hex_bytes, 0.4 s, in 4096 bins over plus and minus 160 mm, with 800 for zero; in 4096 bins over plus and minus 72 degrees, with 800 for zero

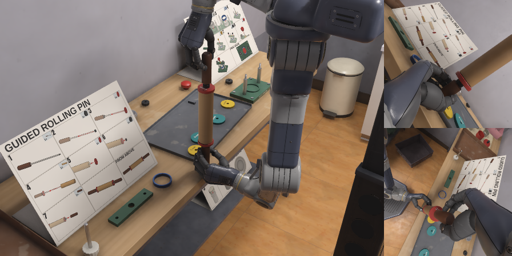R 40 524 1090, 28 92 28, -63 40 -67, 24, tips 14 28 124, 24 67 125, 5 68 125, -9 41 57, -21 41 52. L 42 839 1090, -39 -14 91, 91 11 41, 20, tips 15 -29 124, 21 -64 126, 5 -63 125, -12 -61 121, -27 -59 109. Base. Camera 904, 0 57 82, 100 0 0

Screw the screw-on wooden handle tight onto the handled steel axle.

7E57EE7FD801A13CB5E878017DD80E7FF81B8048018188087FC8117F8800800800800800800800800800F23800800800800800800800800800800800800800800800800800800
